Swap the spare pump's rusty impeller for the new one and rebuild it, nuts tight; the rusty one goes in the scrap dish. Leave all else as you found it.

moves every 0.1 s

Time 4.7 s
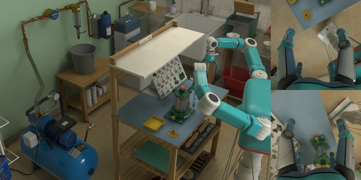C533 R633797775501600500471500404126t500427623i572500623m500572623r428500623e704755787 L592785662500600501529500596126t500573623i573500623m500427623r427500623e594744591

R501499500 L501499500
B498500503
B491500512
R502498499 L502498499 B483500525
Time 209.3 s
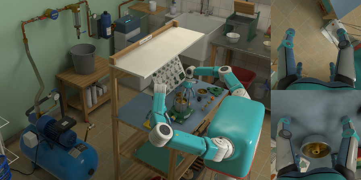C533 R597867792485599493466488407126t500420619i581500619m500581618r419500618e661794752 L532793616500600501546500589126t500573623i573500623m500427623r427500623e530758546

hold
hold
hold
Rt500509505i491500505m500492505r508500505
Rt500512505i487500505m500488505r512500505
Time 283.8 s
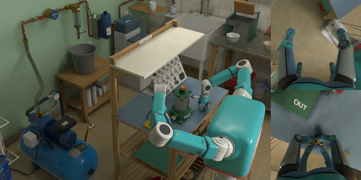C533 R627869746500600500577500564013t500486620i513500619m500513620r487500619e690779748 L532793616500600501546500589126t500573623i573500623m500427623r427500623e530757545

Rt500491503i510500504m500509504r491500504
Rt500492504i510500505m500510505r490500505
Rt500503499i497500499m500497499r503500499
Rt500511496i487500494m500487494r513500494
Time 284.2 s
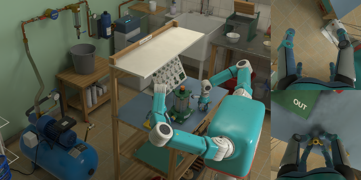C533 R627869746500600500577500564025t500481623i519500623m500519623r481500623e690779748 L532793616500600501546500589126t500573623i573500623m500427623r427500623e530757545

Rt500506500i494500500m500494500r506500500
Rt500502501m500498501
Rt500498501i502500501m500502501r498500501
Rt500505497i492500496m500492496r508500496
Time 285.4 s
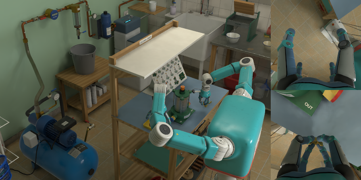C533 R626853746500600501567500574012t500487622i512500622m500512622r487500622e694773746 L532793616500600501546500589126t500573623i573500623m500427623r427500623e530757545

R494445498500461500500
R493445497500452499500
R492446497500446499500
R491446497499445499500
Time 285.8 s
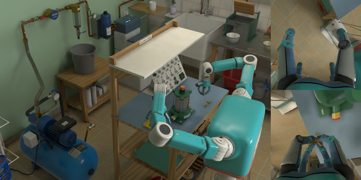C533 R623832745500600501511499599012t500487622i512500622m500512622r487500622e696767743 L532793616500600501546500589126t500573623i573500623m500427623r427500623e530757545

R486451496499444499500
R479459495500443500500e479502509
R470469494500443500500e468505513
R462477493500443499500e457508515
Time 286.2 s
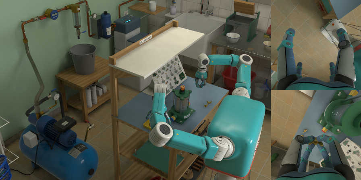C533 R612813743500600500426500567012t500487622i512500622m500512622r487500622e687768747 L532793616500600501546500589126t500573623i573500623m500427623r427500623e530757545

R459488493500448499500e453512514
R460496494500455500500
R471505495500468500500
R485512497501484501500
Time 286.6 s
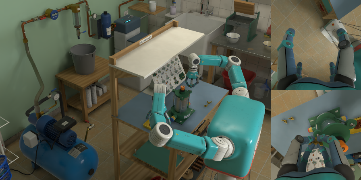C533 R597814740501600499401501515012t500487622i512500622m500512622r487500622e669773751 L532793616500600501546500589126t500573623i573500623m500427623r427500623e530757545

R496511498501494501500
R500505499
hold
hold
hold
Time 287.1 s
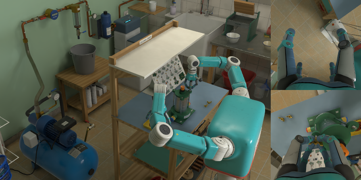C533 R597816740500600500401500513012t500487622i512500622m500512622r487500622e668774751 L532793616500600501546500589126t500573623i573500623m500427623r427500623e530757545

hold
R501501499
R501503499
R501503499
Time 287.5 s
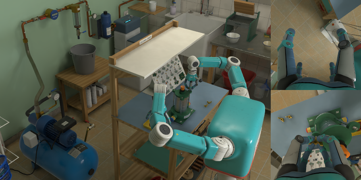C533 R597817740500600500401500513012t500487622i512500622m500512622r487500622e668774751 L532793616500600501546500589126t500573623i573500623m500427623r427500623e530757545

R500503500
R500503500
R501503500
R501502499
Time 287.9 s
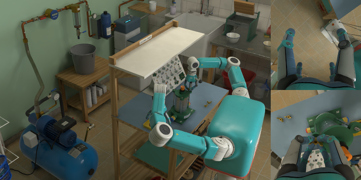C533 R597819740500600500401500513011t500487622i512500622m500512622r488500622e668775751 L532793616500600501546500589126t500573623i573500623m500427623r427500623e530757545

R501501499
hold
R502499500
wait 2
R502499500500514500500
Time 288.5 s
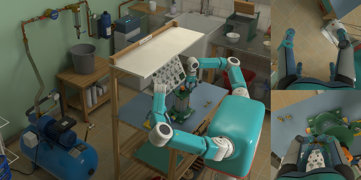C533 R597820740500600500401500513011t500488622i512500622m500512622r488500622e668775751 L532793616500600501546500589126t500573623i573500623m500427623r427500623e530757545

R502499499500535500500
R502499499500549500500
R502498500499554500500
R502498500499554500500e501495499
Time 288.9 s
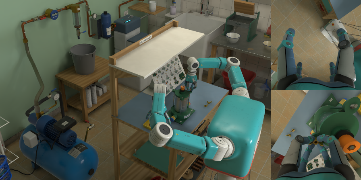C533 R597820740500600500427500569011t500488622i513500622m500512622r488500622e668775751 L532793616500600501546500589126t500573623i573500623m500427623r427500623e530757545

R502498499500554500500
R502498499500554500500i486500492m500486492
R502498499500554501500
R502497499500554501500
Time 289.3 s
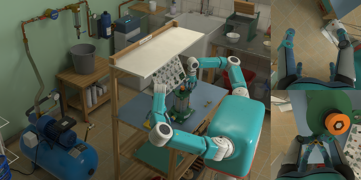C533 R597820740500600500499500600011t500487622i513500622m500512622r488500622e669773751 L532793616500600500546500589126t500573623i573500623m500427623r427500623e530757545

R502497499500554500500
R502497499500554500500
R502497499500554500500e501495499
R502497499500555501500
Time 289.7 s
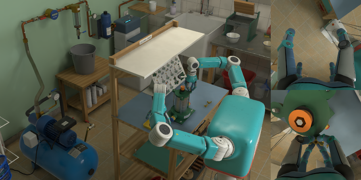C533 R597820740500600500571500571012t500487622i513500622m500512622r488500622e669772751 L532793616500600500546500589126t500573623i573500623m500427623r427500623e530757545

R502496499500554501500
R502496499500554500500
R502496499500554500500
R502496499500554500500
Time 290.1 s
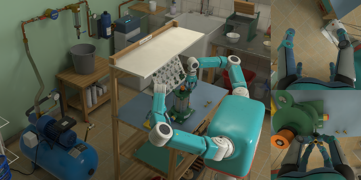C533 R597820740500600500600500499012t500487622i513500622m500512622r488500622e669772750 L532793616500600500546500589126t500573623i573500623m500427623r427500623e530757545

R502496499500555501500e501493498
R502496500500554501500
R502495500500554501500
R502495500500554500500
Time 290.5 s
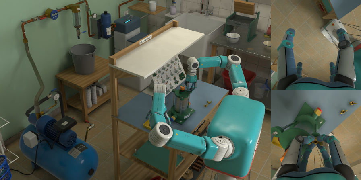C533 R597819739500600500569500427012t500487622i512500622m500512622r487500622e669770750 L532793616500600501546500589126t500573623i573500623m500427623r427500623e530757546

R502495500500555500500
R502495500500554500500
R502495500500554501500
R502495500500554501500
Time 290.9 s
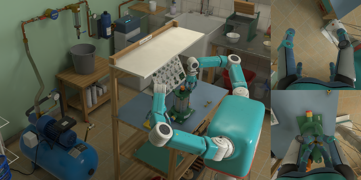C533 R597819739500600500496500400012t500487622i512500622m500512622r487500622e669770750 L532793616500600501546500589126t500573623i573500623m500427623r427500623e530757546

R503494500500555500500
R503494499500554500500e502495499
R503494499500554500500e501492498
R503488499500536501500e501494498
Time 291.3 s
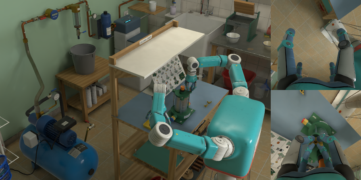C533 R597819740501600500426500433012t500487622i512500622m500513622r487500622e669768750 L532793616500600500546500589126t500573623i573500623m500427623r427500623e530757545

R503478499500506500500
R503477499500478500500t500506497i490500495m501486492
R501489499500458500500t500504498i493500496r508500496
R500497500500448500500m500491495
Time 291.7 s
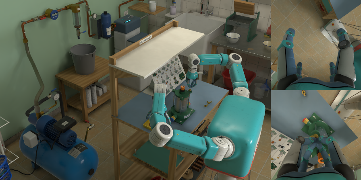C533 R597813739500600500442500418002t500492620i506500619m500508620r494500619e669767749 L532793616500600501546500589126t500573623i573500623m500427623r427500623e530757545

R500499500500458500500t500498503i503500504m500502503r497500504
R501499499501480500500t500498504r498500504
Rt500500503i502500504m500500503r499500503
Rt500503501i498500501m500497501r503500501
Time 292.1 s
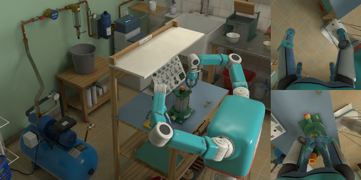C533 R597813739501600500478500403006t500490623i509500622m500510622r491500623e669768749 L532793616500600501546500589126t500573623i573500623m500427623r427500623e530758546

R501499500500500500500t500505500i496500500m500496500r505500500
R501497500t500506500i495500500m500494500r505500500
R501495499i494500499r505500499
R500494499t500506497i493500497m500493497r508500496
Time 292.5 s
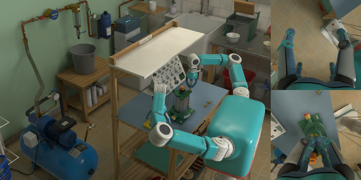C533 R597812739501600500478500403002t500493625i508500625m500508625r492500625e669768749 L532793616500600501546500589126t500573623i573500623m500427623r427500623e530758546

Rt500507496i491500496m500491495r510500495
Rt500507496i492500496
Ri492500496
hold
R501499500500505500500t500506497i493500496m500493496r508500496
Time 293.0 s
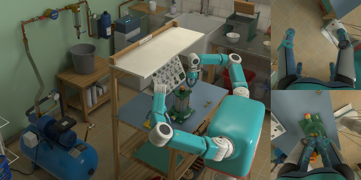C533 R597812739501600500477501403000t500493625i507500624m500507624r493500624e669767749 L532793616500600501546500589126t500573623i573500623m500427623r427500623e530758546

R501499500500515500500t500499498i500500498m500500498r500500498
R501500500500528501500t500492499i507500499m500507499r493500499
R500501500500542501500t500490499i510500499m500509499r490500499
R500503500500542501500i508500500
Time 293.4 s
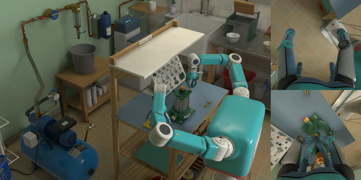C533 R597813740500600500435500424014t500486623i513500623m500513623r487500623e669767749 L532793616500600501546500589126t500573623i573500623m500427623r427500623e530758546

R500505500500529500500
R501509500500516500500
R501512499t500501500r499500500
R501510499t500501500
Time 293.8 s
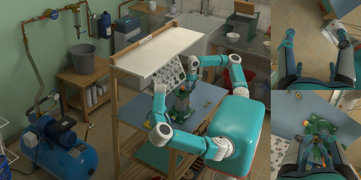C533 R597817740500600500420500440019t500483623i516500623m500516623r483500623e669768750 L532793616500600501546500589126t500573623i573500623m500427623r427500623e530758546

R501505500
hold
hold
hold
R500498499500514500500
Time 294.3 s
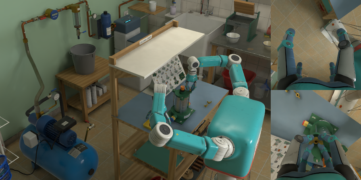C533 R597818740500600500420500439019t500484623i517500623m500516623r483500623e669769750 L532793616500600501546500589126t500573623i573500623m500427623r427500623e530758546

R500498499500525500500
R499498499500520500500e500492498
R500499500500510500500e501486496
R501499499499506500500r501500500e502486496
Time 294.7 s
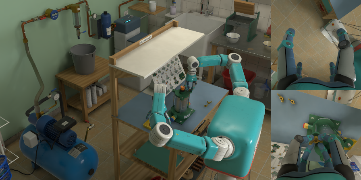C533 R597818740500600501407501463019t500484623i517500623m500516623r483500623e669766749 L532793616500600501546500589126t500573623i573500623m500427623r427500623e530758546

R499500497499504500500e499481494
R498500497499504500500e497471490
R500498499500505501500e499467487
R500498499500505501500e498469486
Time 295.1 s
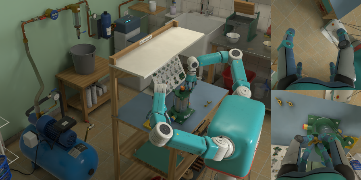C533 R597818739500600500405500470018t500484623i517500623m500516623r483500624e669755745 L532793616500600500546500589126t500573623i573500623m500427623r427500623e530757546

R500499498500504500500r501500499e495474487
R500499500500505500500e494476487
R501498500500506500500e494478487
R501498500500505500500e494482489
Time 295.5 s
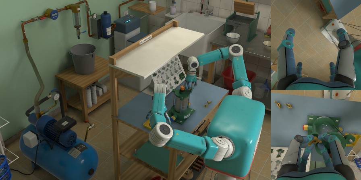C533 R597818739500600500403500477019t500484623i517500623m500516623r483500623e667744739 L532793616500600500546500589126t500573623i573500623m500427623r427500623e530758546

R500498500500505500500r501500500e494485490
R501494500500501500500i499500499e497490494
R501484500501491500500e505501501
R501481500501476500500i498500499e509513509
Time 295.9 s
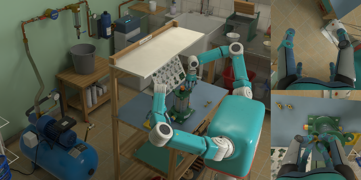C533 R597817739500600500402500479019t500484623i517500623m500516623r484500623e667740737 L532793616500600501546500589126t500573623i573500623m500427623r427500623e530757546

R502489500500460500500e508524514
R501496501500450500500e505521512
R501499501501446500500
R501498499501445500500i501500501
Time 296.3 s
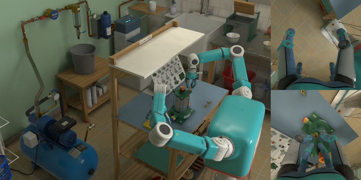C533 R596813740500600500441500419019t500484623i516500623m500516623r484500623e669748742 L532793616500600501546500589126t500573623i573500623m500427623r427500623e530758546

R501499499500445500500r499500500
R501499500500445500500
R501499500501445500500e501502501
R501499499501445500500
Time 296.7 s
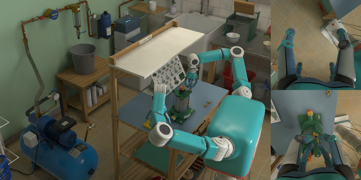C533 R597813740500600500519500402019t500484623i517500624m500516623r483500623e669750743 L532793616500600501546500589126t500573623i573500623m500427623r427500623e530758546

R501498499500445500500
R501499500500445500500
R500499500500445501500e501502501
R501499499500445501500
